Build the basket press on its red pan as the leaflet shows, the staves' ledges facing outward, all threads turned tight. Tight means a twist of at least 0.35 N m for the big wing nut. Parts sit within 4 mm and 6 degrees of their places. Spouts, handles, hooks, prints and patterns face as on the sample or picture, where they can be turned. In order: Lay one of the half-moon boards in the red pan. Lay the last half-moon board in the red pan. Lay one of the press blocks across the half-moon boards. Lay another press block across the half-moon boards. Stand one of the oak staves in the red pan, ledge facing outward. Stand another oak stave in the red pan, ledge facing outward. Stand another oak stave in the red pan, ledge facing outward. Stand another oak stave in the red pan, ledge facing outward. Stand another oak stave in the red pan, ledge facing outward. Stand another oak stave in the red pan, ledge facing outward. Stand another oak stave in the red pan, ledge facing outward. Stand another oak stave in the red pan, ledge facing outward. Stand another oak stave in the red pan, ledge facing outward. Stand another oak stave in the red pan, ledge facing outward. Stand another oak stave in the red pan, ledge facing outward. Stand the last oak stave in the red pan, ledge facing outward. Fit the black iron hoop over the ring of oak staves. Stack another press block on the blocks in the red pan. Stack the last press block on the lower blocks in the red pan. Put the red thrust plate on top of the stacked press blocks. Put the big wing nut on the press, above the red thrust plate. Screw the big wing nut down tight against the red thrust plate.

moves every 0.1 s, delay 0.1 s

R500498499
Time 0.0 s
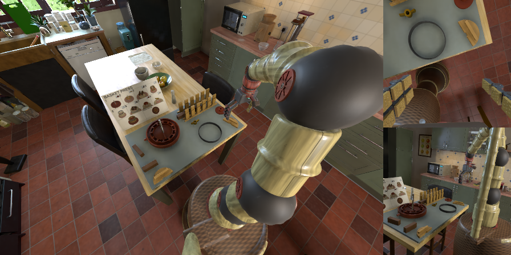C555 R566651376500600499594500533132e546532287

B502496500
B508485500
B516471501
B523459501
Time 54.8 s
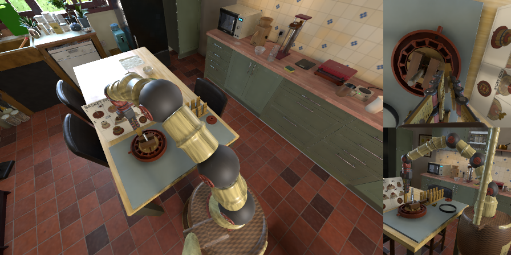C555 R409678373501600500421501562009e482563312

R500505499500497501500
hold
hold
hold
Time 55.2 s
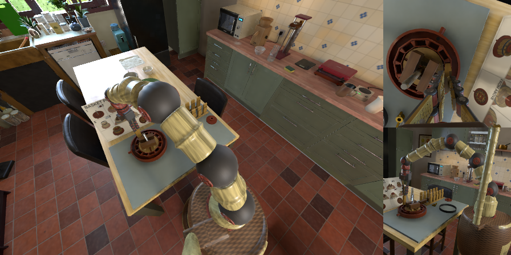C555 R408681372500600500419500558009e481563312

hold
hold
R501502499500500499500
R502506499
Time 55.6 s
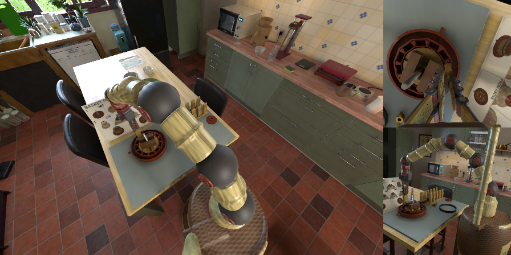C555 R408681372501600500419501558009e481564312

R502509499
R502509499
R502509499
R502509499
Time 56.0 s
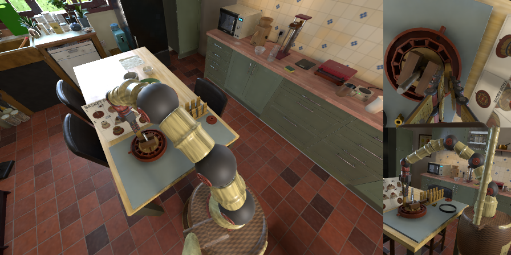C555 R408686372501600500419501558009e480566313

R501508499
R501507499
R501503499
hold
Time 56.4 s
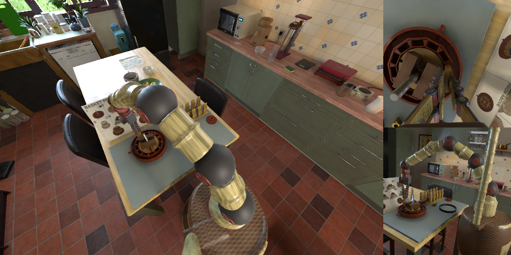C555 R408689372501600500419501558009e479567314

hold
R502499499500500500510
hold
hold
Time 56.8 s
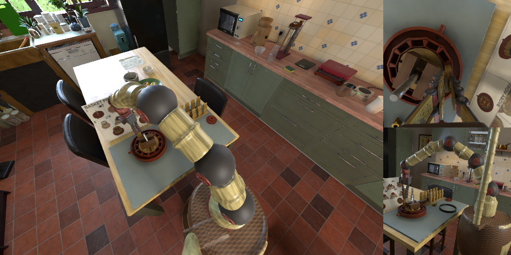C555 R408689372501600500419501558009e479567314

hold
hold
hold
R502493500
